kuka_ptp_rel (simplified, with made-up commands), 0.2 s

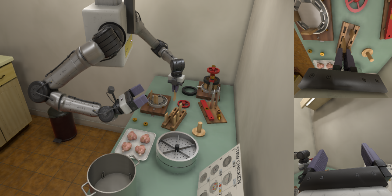R joints -59 10 25 139 -8 44 35, 199 -323 1256, 82 28 49, 28 -96 9, 94. L joints 34 35 -68 118 44 -96 142, 359 125 1024, 0 0 -100, 95 -33 0, 8. Torso joints 667. Base. Camera 308 -1129 1757, -9 84 -54, 99 11 0

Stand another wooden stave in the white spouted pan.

R: PTP_REL {A1 -0.07, A2 -0.04, A3 -0.02, A4 0.05, A5 -0.01, A6 0.01, A7 -0.01}
L: PTP_REL {A1 -3.76, A2 6.20, A3 0.20, A4 4.92, A5 -1.50, A6 2.68, A7 2.91}
L: GRIP(0.2)
